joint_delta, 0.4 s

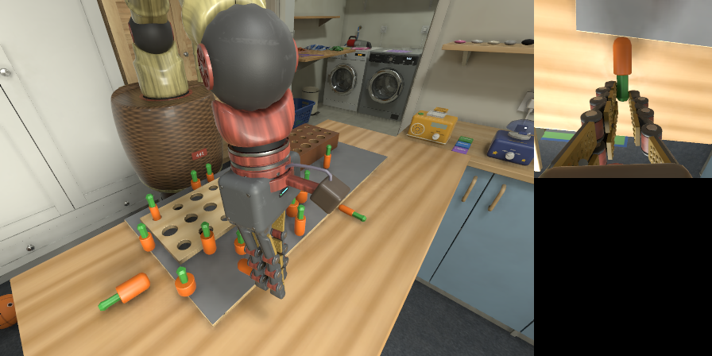R joints 16 47 20 58 3 49 150, 785 -204 114, 10 1 -99, -21 98 -1, 14. Torso joints 263. Camera 933 -354 419, -61 57 -55, 69 72 -2

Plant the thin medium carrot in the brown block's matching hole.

R483302616694692309260486
